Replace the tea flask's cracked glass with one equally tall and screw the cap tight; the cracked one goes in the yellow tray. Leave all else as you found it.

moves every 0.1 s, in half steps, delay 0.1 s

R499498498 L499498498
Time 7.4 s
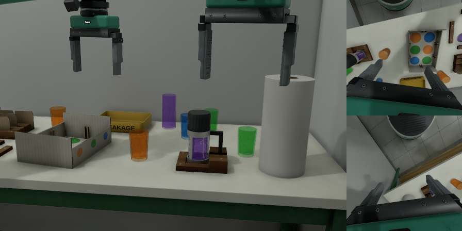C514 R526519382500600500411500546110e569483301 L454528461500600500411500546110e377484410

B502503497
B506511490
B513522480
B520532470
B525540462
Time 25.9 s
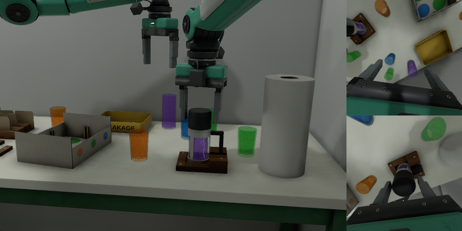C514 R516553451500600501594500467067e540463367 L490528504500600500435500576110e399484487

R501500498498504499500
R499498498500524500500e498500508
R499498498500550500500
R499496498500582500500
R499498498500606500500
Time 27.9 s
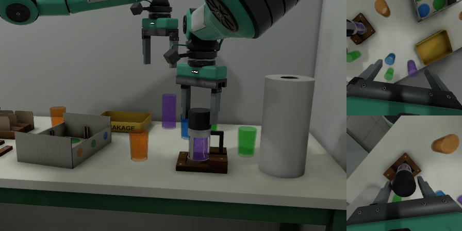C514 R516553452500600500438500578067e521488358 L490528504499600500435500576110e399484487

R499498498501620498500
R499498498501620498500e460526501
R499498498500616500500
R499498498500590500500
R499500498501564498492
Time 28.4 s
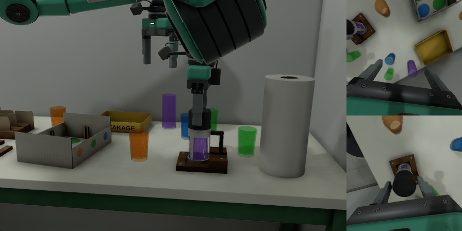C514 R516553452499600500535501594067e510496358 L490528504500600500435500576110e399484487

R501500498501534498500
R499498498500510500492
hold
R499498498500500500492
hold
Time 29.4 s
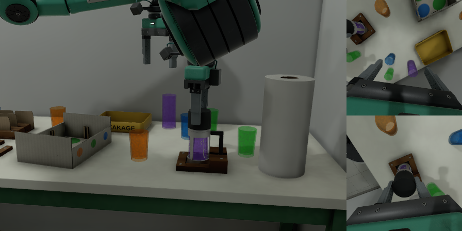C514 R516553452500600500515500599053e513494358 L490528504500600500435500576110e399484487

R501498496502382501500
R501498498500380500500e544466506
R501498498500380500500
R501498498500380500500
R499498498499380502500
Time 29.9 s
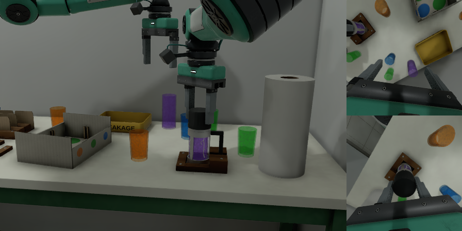C514 R516553452501600500418500557053e524486359 L490528504500600500435500576110e399484487

R499498498499380502500e532464511
R499498498499380502500
R501498496500380500500
R501498498500382500500
R501498498500382500500
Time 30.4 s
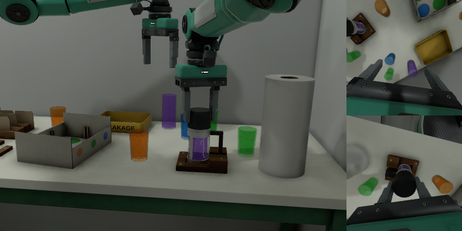C514 R516553452500600500412500452053e531478361 L490528504499600500435500576110e399484487

R501498498499380502500e522464517
R499498498499380502500
R501498498500380500500
R499496498502380501500
R499496496500380500500
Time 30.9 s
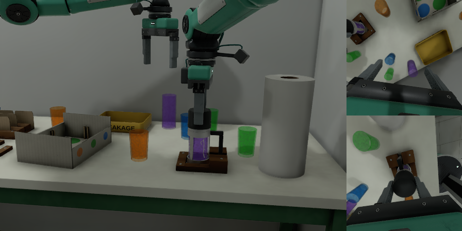C514 R516553452500600500505500400053e537470364 L490528504500600500435500576110e399484487

R501496498500380500500
R501496498500380500500e512468518
R501494498499386502500
R499492496500408500500
R499494498500436500500
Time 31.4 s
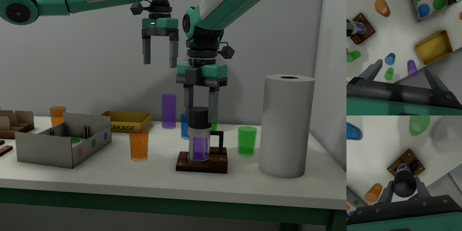C514 R516552451500600500588500453053e540462367 L490528505499600500435500576110e399484487

R499494498500466500500
hold
hold
hold
R501486498
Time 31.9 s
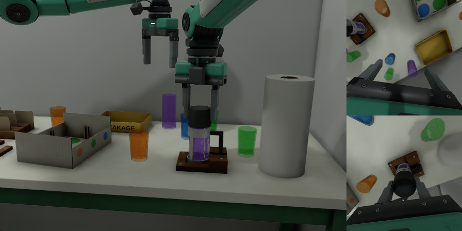C514 R516552451500600500594500467053e540462368 L490528504499600500435500576110e399484487

R501470498 L501498498502500499500
R501456498
R500448494 L499498496
R505448483 L504500487500498500500
R512458464 L510506472500494500500
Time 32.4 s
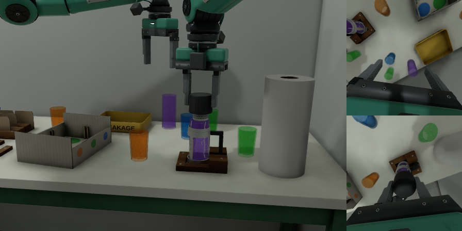C514 R517541450501600500594499467053e544457365 L490528504500600500435500576110e399485486

R527476433e538478444 L522514450500490500500
R538490407 L532520430500486500460
R543498396 L541524412500484500460
R544498392 L545528405500482500460
R542498393 L543530404500480500500
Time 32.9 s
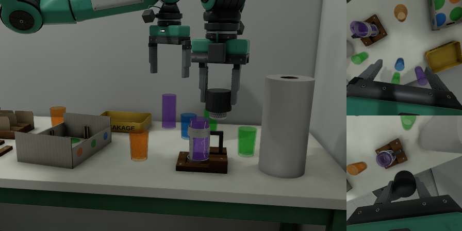C514 R527538427500600500594500467053e555452344 L500535485500600500425500567109e408491477

R541498395 L543530406500480500460
R541500397 L543530406501480498481
R540500399 L542530408501480498500
R537498404 L541526414500482500500
R535498412 L536522423500484500500
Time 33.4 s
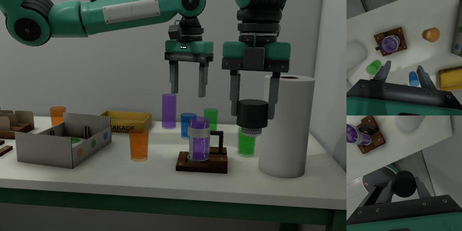C514 R538538400500600500594500467053e559447316 L512543460500600500414499552068e419497461

R524498436e501478444 L524516444501488498500e530502467
R513498462 L513510466501492498500
R504498487 L503504488
L499502498498500499500
hold
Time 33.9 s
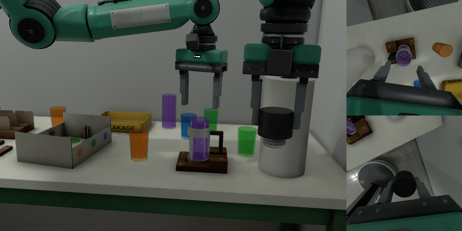C514 R543538391500600500594500467053e559444308 L516546452500600500411500546068e423498455

hold
hold
hold
R496496501 L496496501
R495496503 L494496500
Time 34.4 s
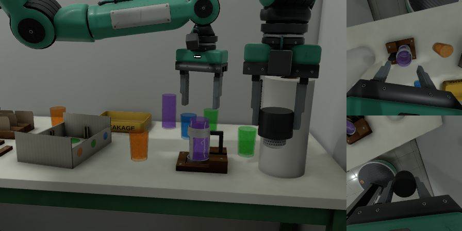C514 R543538390500600500594500467053e559444308 L516545452500600500411500546068e423498455

hold
L496498501
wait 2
L499504498
L497510495
L496520493
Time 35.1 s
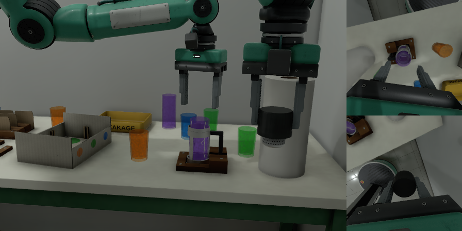C514 R543538391500600500594500467053e559444308 L516546451500600500411500546068e423498455

L496530491
L498534491
L499532496
L498524499
L496514501
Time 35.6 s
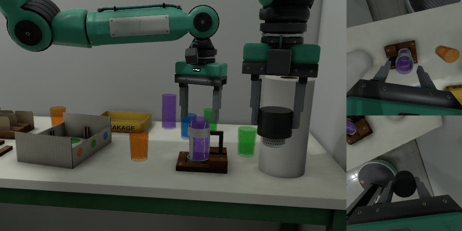C514 R543538391500600500594500467053e559444308 L516554450500600500411500546068e422499453

L496506501
hold
hold
L498498501500500500496
hold
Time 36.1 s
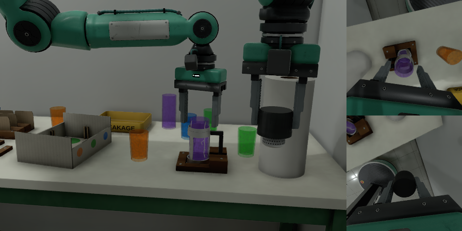C514 R542538391500600500594500467053e559444308 L516556450500600500411500546068e422499452

hold
L498498499500500500496
hold
L496498499500500500496
hold
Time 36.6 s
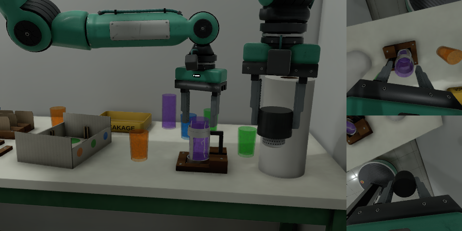C514 R542538391500600500594500467053e559444308 L516556450500600500411500546056e422499452

L496498501500500500496
L498498501
L498498499501500498496
L498498499
L496498501500500500496
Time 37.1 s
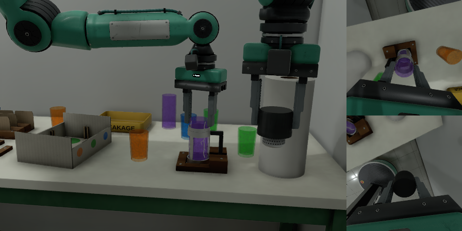C514 R543538391500600500594500467053e559444308 L516556450500600500411500546048e422499452

hold
L498498499500500500496
hold
hold
L498496501
L498488501
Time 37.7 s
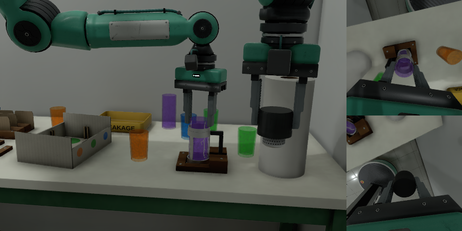C514 R543538391500600500594500467053e559444308 L516556450500600500411500546046e422499452

L498476501
L496458499
L496440499
L498430499
L498428499e512486516
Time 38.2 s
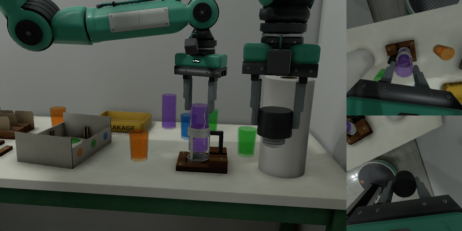C514 R542538391500600500594500467053e559444308 L516544450500600500411500546046e423498454

L498430499e514486516
L496436501
L496452499
L498468499
L498484499
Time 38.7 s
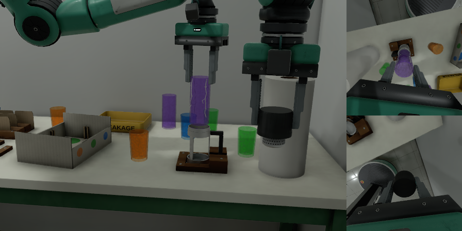C514 R542538391500600500594500467053e559444308 L516530450500600500411500546046e425496457

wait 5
L496500499
hold
L496498501
hold
hold
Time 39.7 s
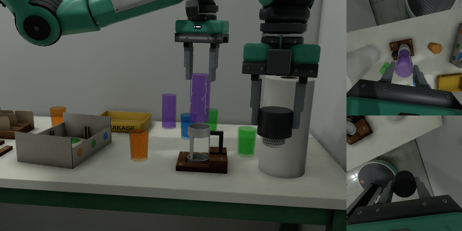C514 R543538391500600500594500467053e559444308 L516530450500600500411500546046e425496457

L492488506
L485480517
L470482540
L451488563
L439494579
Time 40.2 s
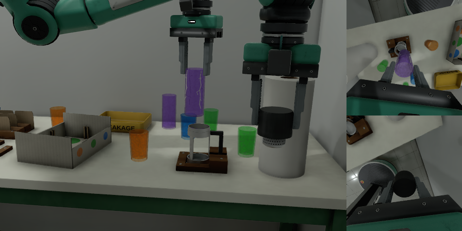C514 R543538391500600500594500467053e559444308 L510527458500600500411500546046e420496462

L435496586
L434498590e441492550
L434498590e439488549
L434498588e440486544
L432498587
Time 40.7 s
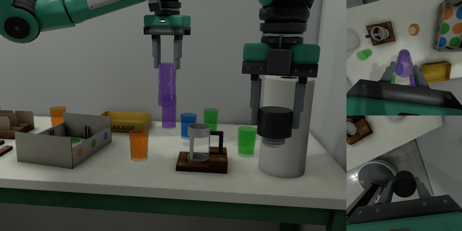C514 R542538391500600500594500467053e559444308 L493527481500600500411500546046e402494474

L432498589
L432498589
L434498588
L434496588
L434498588
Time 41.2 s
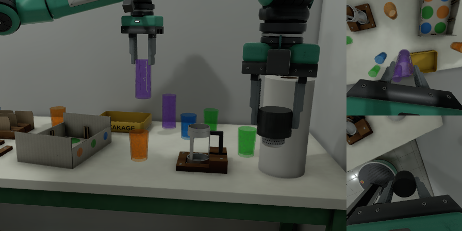C514 R542538391500600500594500467053e559444308 L475527505500600500411500546046e386490483

L434500588
L437514584
L442534575
L458566553
L477588529
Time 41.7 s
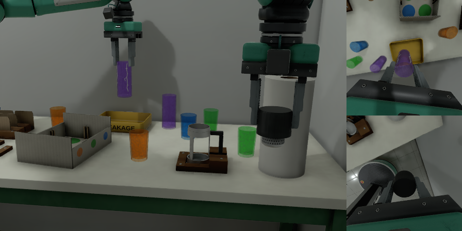C514 R542538391500600500594500467053e559444308 L460535526500600500411500546046e375486487

L491596510
L500584500
L501562496
L499540496
L499524498
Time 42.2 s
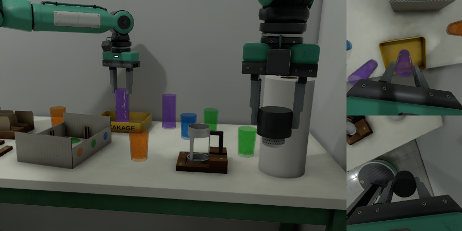C514 R542538391500600500594500467053e559444308 L459555527500600500411500546046e377490482

L498514499
hold
L499502498
hold
hold
L499502498500500500521
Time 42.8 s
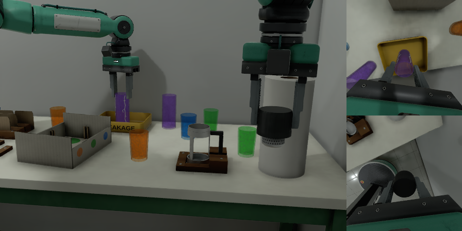C514 R542538391500600500594500467053e559444308 L459557527500600500411500546046e378490482

hold
hold
hold
L499490498
L499478498
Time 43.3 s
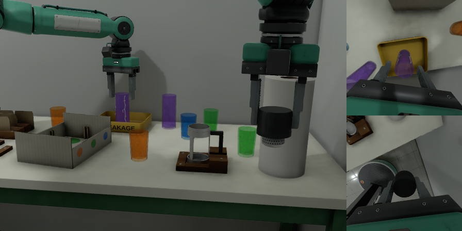C514 R542538391500600500594500467053e559444308 L459557527500600500411500546067e378490482

L502456499
L508430500e502482521
L535432501
L575460500
L604484500
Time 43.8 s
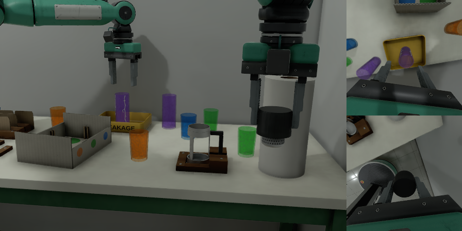C514 R542538391500600500594500467053e559444308 L462545528500600500411500546067e379487485

R501500498 L614494500
L608500501
L599506501
L573514499
L542518499
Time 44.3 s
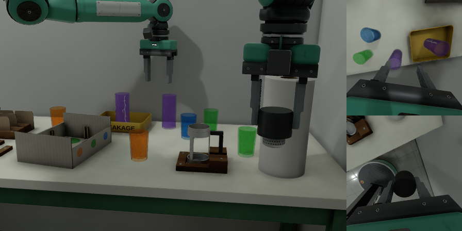C514 R542538391500600500594500467053e559444308 L493545529500600500411500546067e412482485

L512518501
L500508500
hold
hold
hold
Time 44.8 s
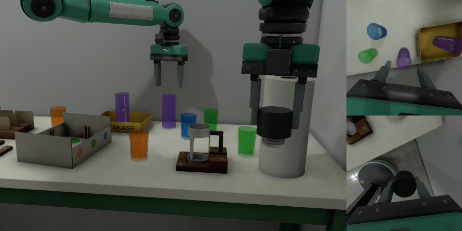C514 R542538391500600500594500467053e559444308 L496548529500600500411500546067e415482484

L498504499
L498510499
L498520499
L498528501
L500532500
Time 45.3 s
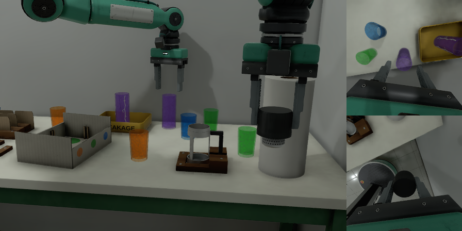C514 R542538391500600500594500467053e559444308 L496552529500600500411500546067e416482483

L500528500
L498520499
L496512499
hold
hold
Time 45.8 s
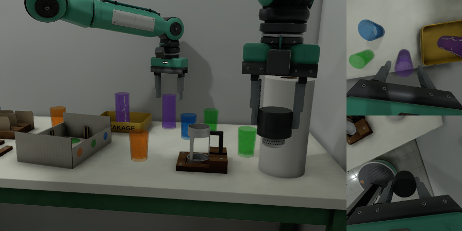C514 R542538391500600500594500467053e559444308 L497558529500600500411500546067e418482482

L498498499500500500496
hold
hold
L498498499500500500496
hold
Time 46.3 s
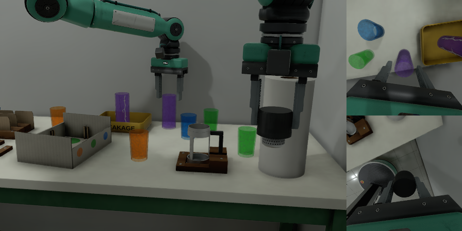C514 R542538391500600500594500467053e559444308 L497558529500600500411500546059e419482482

L497498497500500500496
hold
L496498499500500500496
hold
L498496499501500498496
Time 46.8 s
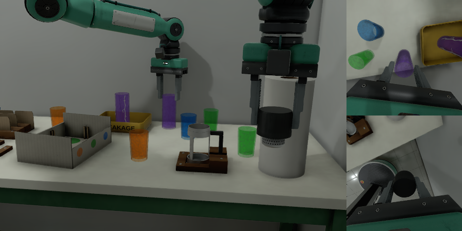C514 R542538391500600500594500467053e559444308 L497558529500600500411500546051e419482482

hold
L498498499500500500496
hold
L498498499500500500496
hold
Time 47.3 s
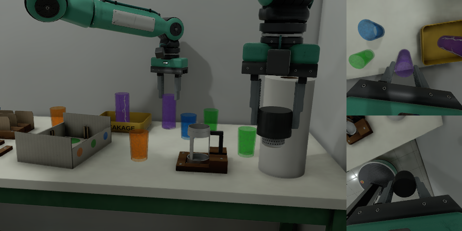C514 R542538391500600500594500467053e559444308 L497557529500600500411500546046e419482482

hold
L497486497
L497468497
L498440499
L496416499
L497398497
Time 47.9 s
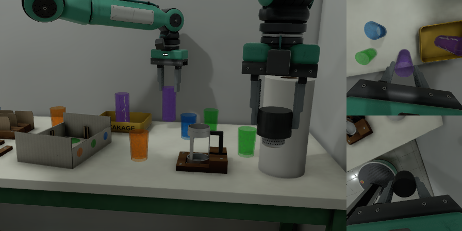C514 R542538391500600500594500467053e559444308 L497546529500600500411500546046e415482484

L499394489e491480525
L507414460
L516440428
L521470402
L523490394
